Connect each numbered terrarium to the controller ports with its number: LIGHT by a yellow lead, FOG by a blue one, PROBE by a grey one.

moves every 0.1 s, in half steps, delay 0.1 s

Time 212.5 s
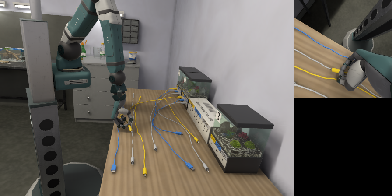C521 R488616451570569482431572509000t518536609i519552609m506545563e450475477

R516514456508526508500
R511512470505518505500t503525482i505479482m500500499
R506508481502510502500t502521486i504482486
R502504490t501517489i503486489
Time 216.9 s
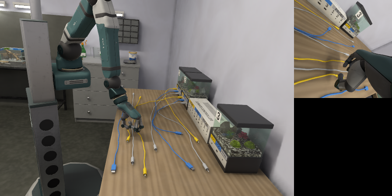C521 R491616440495599486590498456014t517526606i517568608m506543574e449478470

R501504504469456512500
R499504504476468509500
R499504504485480505500
R500502502493490503500
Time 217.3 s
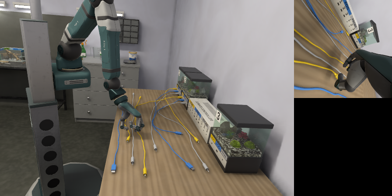C521 R490617440494593464598499482014t517526606i517568608m506543574e452480470

R500500500498496502500
hold
hold
R494506489500504500500t500504500i500495500
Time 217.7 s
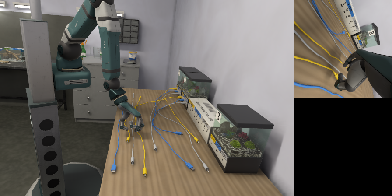C521 R490617440494592461599500485014t517526606i517568608m506543574e452480470

R488516479500506500500t500506498i501494498m500500499
R488522479500506500500t500504500i500496500m500501500
R491524484500506500500t500507497i501493497m500500499
R494524490t500500501i500500501m500500501
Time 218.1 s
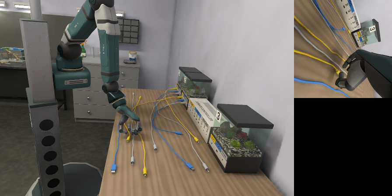C521 R489620437493592462598500482008t517531606i518563607m506543573e453483467

R497522495t500503499i501494498m500500499
R498518498t500497502i499503502m500500501
R500512500t500498501
R500508500
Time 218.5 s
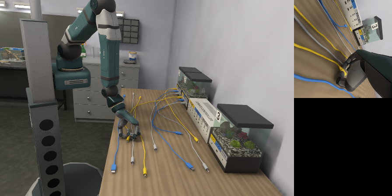C521 R488625436492592462598500481004t517533606i518560607m507543574e455487464

R500504500
hold
Ri499503501
hold
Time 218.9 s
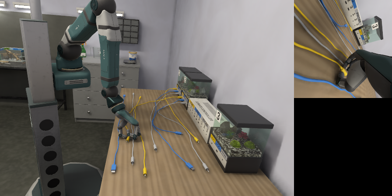C521 R488625436493592462598500480006t517531606i518561607m507543574e455488464

Rt500499500
Rt500504500i500497501
hold
Ri500496501
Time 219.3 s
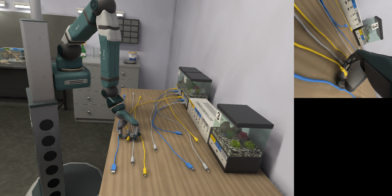C521 R488625436493592462598500481005t517533606i518561607m507543574e455488464

Rt500503500i500496500
Ri500495500
Rt500498500i500499500
Rt502507496i502491496m500500498
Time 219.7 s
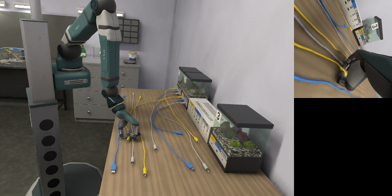C521 R488625436493592462598500481001t517535607i518559608m507543574e455487464

Rt503517489i504483489m500500497
Rt503523485i505478485m500500497
Rm500500497
Rm500500497
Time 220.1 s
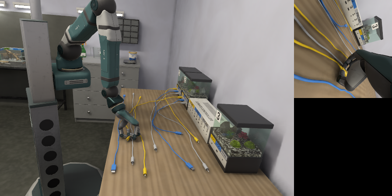C521 R488625436493592462598500480000t518537605i519557607m507543571e455488464

Rt503521486m500500497
Rm500500497
R498502500i505478485m500500497
R498496500
R500486502t503521486m500500497
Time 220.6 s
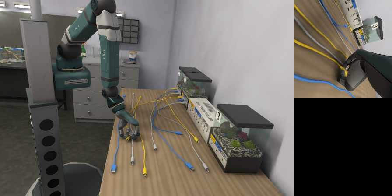C521 R488625436493592462598500480000t518538605i518558607m507544567e455487464

R508472510499494504500t503520487i505479486m500500497
R520460521498484508500t502517490i504482489
R539452539497472514500t501513492i503485491m500500497
R555448557496462518500t501510495i502488494m500501498
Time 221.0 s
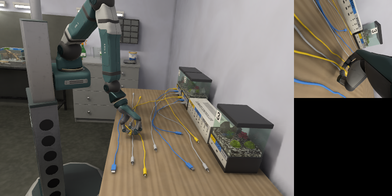C521 R491618439492591460599504488000t518538605i518557608m507544564e453482468

R565446567495456521500t501511494i503487493
R570448573493452521500m500502500
R575454576493450521500t502514492i504485491m500501500
R577464578493450521500t502517490i504483489
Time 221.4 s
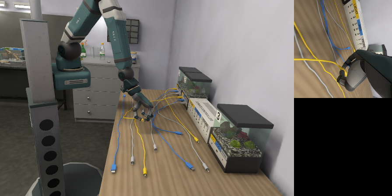C521 R504607452493588453596519521000t518537606i518557608m507545562e450473482

R579476581493450523500t502519488i504481487
R580490585491448523500t503521486i505479485
R581498587491448521500t503523484i505478483
R581500587491448521500
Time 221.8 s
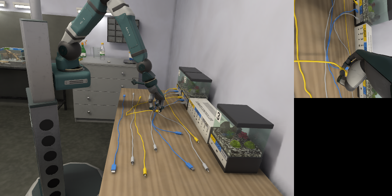C521 R521603469498584446577536553000t517537605i519557608m507545562e454473491

R580502585491448521500
R578504585492450519500t504522485
R576512584492452517500
R576522582492454517500
